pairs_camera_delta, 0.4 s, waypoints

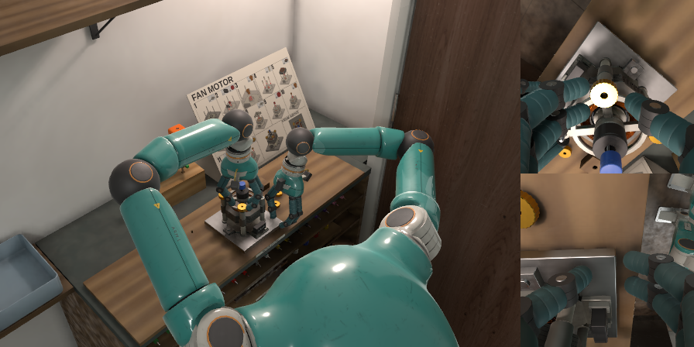R 52 120 1423, -20 85 48, 71 47 -53, 25, tips 0 -21 146, 12 21 146, -12 22 147. L -49 72 1323, 1 77 64, -99 -9 12, 27, tips 0 23 145, 12 -22 146, -12 -21 146. Base. Camera 1046, -1 -77 -64

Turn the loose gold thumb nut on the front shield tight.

R: position x=+2 y=+10 z=+7 rotation rx=-1.2 ry=+0.9 rz=-1.1 grip=+8 thumb thumb_x=+0 thumb_y=-7 thumb_z=+2 index index_x=+0 index_y=+0 index_z=+0 middle middle_x=+0 middle_y=+0 middle_z=+0 | L: position x=+11 y=+13 z=+2 rotation rx=-0.1 ry=+0.0 rz=+0.0 grip=+1 thumb thumb_x=+0 thumb_y=+0 thumb_z=+0 index index_x=+0 index_y=+0 index_z=+0 middle middle_x=+0 middle_y=+0 middle_z=+0 | base forward=+0 left=+0 turn_left=+0.0
